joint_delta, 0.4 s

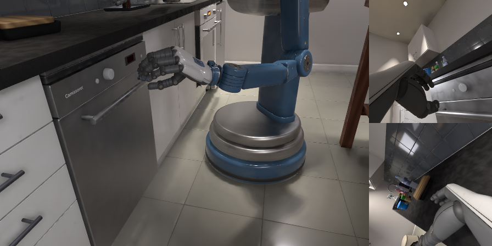R joints 54 51 -57 131 -147 46 -36, 680 -4 1057, 21 97 -14, 91 -24 -35, 136, tips 21 -15 175, 30 148 177, 6 149 178, -18 150 173, -40 147 146. L joints -7 8 27 104 110 -26 -75, 708 470 786, 90 -23 -37, -42 -23 -88, 43, tips 21 -33 176, 30 -97 178, 5 -98 178, -18 -97 173, -39 -100 155. Torso joints 278. Camera 839 1301 1049, -25 -85 -46, -95 30 -5

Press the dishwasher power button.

R499500500501499499500500 L575476459405528448253481t501482497i500509498m500507499r500501500l500501500 T501
